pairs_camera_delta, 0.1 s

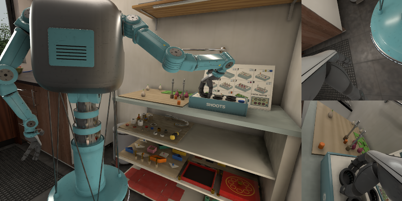R 324 -34 931, -4 97 23, -30 -23 93, 50, tips 15 14 125, 24 79 125, 6 78 125. L -700 334 913, -15 93 -35, 11 -33 -94, 96, tips 15 12 123, 21 -106 124, 4 -106 125. Base. Camera 1007, 4 -97 -23

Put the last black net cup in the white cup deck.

R: position x=+0 y=+2 z=+0 rotation rx=-0.1 ry=+0.0 rz=+0.0 grip=+4 thumb thumb_x=+0 thumb_y=-1 thumb_z=+0 index index_x=+0 index_y=+3 index_z=+0 middle middle_x=+0 middle_y=+3 middle_z=+0 | L: position x=+0 y=+0 z=+0 | base forward=+0 left=+0 turn_left=+0.0
